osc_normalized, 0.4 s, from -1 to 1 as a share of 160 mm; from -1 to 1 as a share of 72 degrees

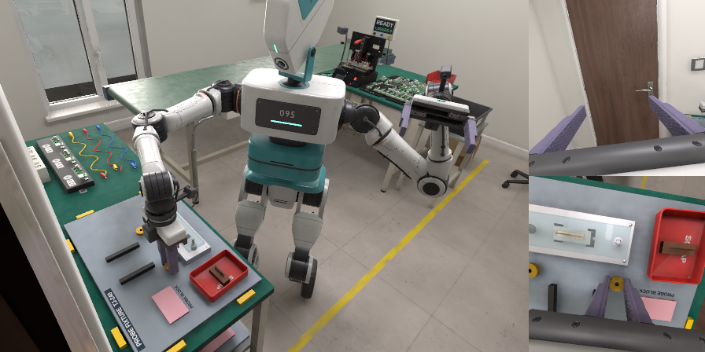R 588 -206 33, 0 0 -100, 56 83 1, 27. L 371 363 405, 98 -20 -7, -19 -98 2, 128. Base. Camera 1069 112 716, -80 -15 -58, -23 97 7

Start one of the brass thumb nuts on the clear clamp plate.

[-0.123, 0.065, 0.357, -0.003, 0.004, 0.244, 0.73, 0.000, 0.000, 0.000, 0.000, 0.000, 0.000, -1.00, 0.000, 0.000, 0.000]
